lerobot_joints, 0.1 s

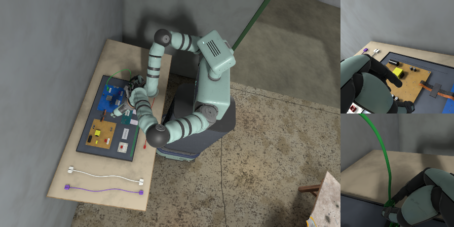R joints 123 12 -118 100 -137 113 2, 501 -37 888, 73 -2 -68, -4 -100 -1, 4, tips 16 29 104, 13 53 106, 5 38 53. L joints 118 67 -112 123 -149 92 -52, 535 221 947, 34 -21 -92, -50 -86 1, 16, tips 12 -19 104, 13 -60 105, 5 -36 62. Torso joints 195. Base. Camera 384 667 1960, -13 -45 -88, -97 -13 21
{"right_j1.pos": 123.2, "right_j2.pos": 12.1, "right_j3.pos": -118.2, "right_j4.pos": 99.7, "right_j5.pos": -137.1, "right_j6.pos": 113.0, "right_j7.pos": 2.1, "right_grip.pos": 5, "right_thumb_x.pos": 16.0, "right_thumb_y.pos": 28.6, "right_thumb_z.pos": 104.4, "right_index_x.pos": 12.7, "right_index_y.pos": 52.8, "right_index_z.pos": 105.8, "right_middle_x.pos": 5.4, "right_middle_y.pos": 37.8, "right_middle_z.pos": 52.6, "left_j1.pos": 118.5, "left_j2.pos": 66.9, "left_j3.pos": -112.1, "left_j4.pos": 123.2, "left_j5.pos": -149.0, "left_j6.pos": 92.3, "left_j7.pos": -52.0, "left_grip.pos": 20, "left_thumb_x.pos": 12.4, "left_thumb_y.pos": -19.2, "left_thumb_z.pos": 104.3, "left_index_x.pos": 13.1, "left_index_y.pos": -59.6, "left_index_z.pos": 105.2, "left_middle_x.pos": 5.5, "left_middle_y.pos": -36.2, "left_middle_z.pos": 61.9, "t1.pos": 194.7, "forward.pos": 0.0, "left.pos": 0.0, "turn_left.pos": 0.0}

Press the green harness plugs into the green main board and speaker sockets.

{"right_j1.pos": 122.5, "right_j2.pos": 9.7, "right_j3.pos": -118.9, "right_j4.pos": 98.4, "right_j5.pos": -137.0, "right_j6.pos": 113.2, "right_j7.pos": 1.4, "right_grip.pos": 0, "right_thumb_x.pos": 14.9, "right_thumb_y.pos": 39.1, "right_thumb_z.pos": 101.5, "right_index_x.pos": 13.9, "right_index_y.pos": 43.6, "right_index_z.pos": 103.3, "right_middle_x.pos": 5.3, "right_middle_y.pos": 37.9, "right_middle_z.pos": 52.6, "left_j1.pos": 118.4, "left_j2.pos": 66.7, "left_j3.pos": -112.1, "left_j4.pos": 123.1, "left_j5.pos": -148.9, "left_j6.pos": 92.4, "left_j7.pos": -52.0, "left_grip.pos": 20, "left_thumb_x.pos": 12.6, "left_thumb_y.pos": -19.8, "left_thumb_z.pos": 104.5, "left_index_x.pos": 13.1, "left_index_y.pos": -59.5, "left_index_z.pos": 105.2, "left_middle_x.pos": 5.5, "left_middle_y.pos": -36.6, "left_middle_z.pos": 61.6, "t1.pos": 194.7, "forward.pos": 0.2, "left.pos": -0.2, "turn_left.pos": 0.0}
